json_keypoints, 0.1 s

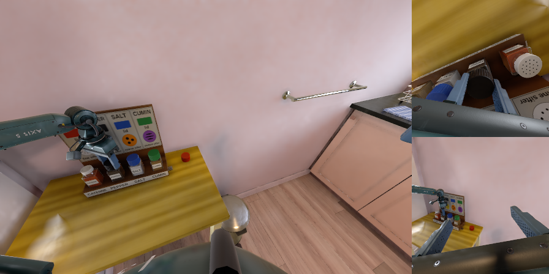R 299 -256 1367, 67 74 -7, 72 -63 28, 110. L 436 414 1025, 0 0 -100, 20 98 0, 43. Base. Camera 115 8 1443, 78 8 -62, 10 -100 0
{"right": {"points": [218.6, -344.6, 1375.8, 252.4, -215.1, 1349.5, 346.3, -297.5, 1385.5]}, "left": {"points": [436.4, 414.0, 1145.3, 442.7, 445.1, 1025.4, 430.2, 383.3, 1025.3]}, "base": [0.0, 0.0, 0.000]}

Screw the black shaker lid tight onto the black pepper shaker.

{"right": {"points": [219.0, -344.4, 1375.9, 252.8, -214.8, 1349.5, 346.7, -297.2, 1385.5]}, "left": {"points": [435.9, 414.0, 1143.4, 442.1, 452.7, 1023.5, 429.7, 375.6, 1023.3]}, "base": [-0.1, -0.3, 0.000]}
